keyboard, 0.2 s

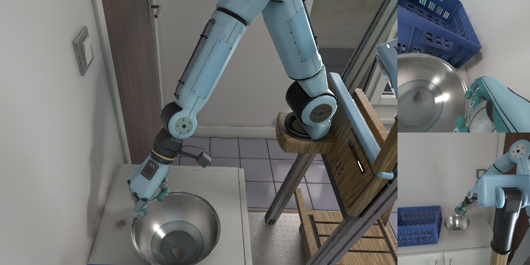R -113 683 507, -4 100 4, -64 0 -77, 22, tips 17 21 106, 17 73 108, 6 43 74, -10 40 66, -22 39 60. Camera 1604, 0 65 76, 100 -1 0

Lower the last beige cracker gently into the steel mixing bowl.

> a18 r4 w12 i2 q7 j3
